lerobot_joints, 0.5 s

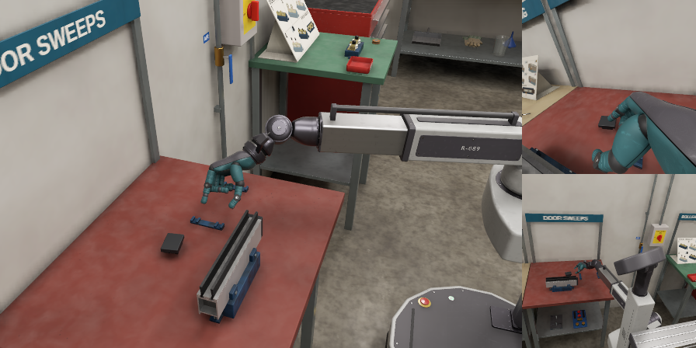R joints -16 92 186 37 -46 15, 791 348 133, -4 73 -68, 100 5 0, 32, tips 15 13 122, 15 83 123, 6 36 87, -9 31 78, -18 33 70. Torso joints 581. Base. Camera 417 1191 834, 25 -79 -56, -95 -30 0
{"j1.pos": -16.2, "j2.pos": 92.3, "j3.pos": 185.7, "j4.pos": 36.9, "j5.pos": -45.9, "j6.pos": 14.8, "grip.pos": 34, "thumb_x.pos": 15.3, "thumb_y.pos": 12.6, "thumb_z.pos": 122.2, "index_x.pos": 15.3, "index_y.pos": 82.9, "index_z.pos": 123.0, "middle_x.pos": 6.2, "middle_y.pos": 36.4, "middle_z.pos": 86.7, "ring_x.pos": -8.5, "ring_y.pos": 31.2, "ring_z.pos": 77.9, "little_x.pos": -18.1, "little_y.pos": 32.6, "little_z.pos": 69.6, "t1.pos": 581.5, "forward.pos": 0.0, "left.pos": 0.0, "turn_left.pos": 0.0}

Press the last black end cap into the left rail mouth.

{"j1.pos": -18.5, "j2.pos": 90.2, "j3.pos": 298.3, "j4.pos": 30.9, "j5.pos": -46.9, "j6.pos": 11.3, "grip.pos": 34, "thumb_x.pos": 14.8, "thumb_y.pos": 12.2, "thumb_z.pos": 122.2, "index_x.pos": 15.2, "index_y.pos": 82.5, "index_z.pos": 123.1, "middle_x.pos": 6.2, "middle_y.pos": 36.2, "middle_z.pos": 86.6, "ring_x.pos": -8.5, "ring_y.pos": 30.9, "ring_z.pos": 77.1, "little_x.pos": -18.1, "little_y.pos": 32.5, "little_z.pos": 70.5, "t1.pos": 581.5, "forward.pos": 0.0, "left.pos": 0.0, "turn_left.pos": 0.0}
